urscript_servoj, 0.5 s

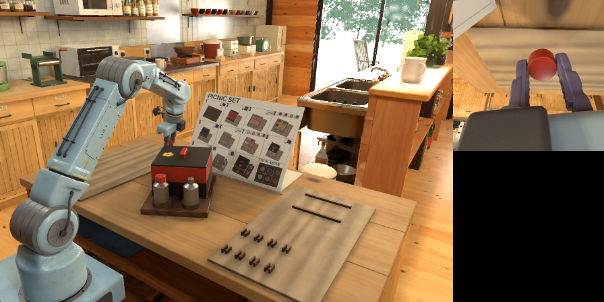R joints -2 36 12 79 -14 70 71, 643 135 109, 6 21 -98, -99 -15 -9, 29. Torso joints 402. Base. Camera -310 -752 563, 78 52 -36, 56 -83 2
servoj([-0.0365, 0.6358, 0.2108, 1.3787, -0.2513, 1.2187, 1.2402])
rq_move(152)
set_torso([0.402])
set_base([0.000, 0.000, 0.0000])

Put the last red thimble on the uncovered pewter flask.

servoj([0.0178, 0.4450, 0.1390, 1.4865, -0.4151, 1.4476, 1.0972])
rq_move(169)
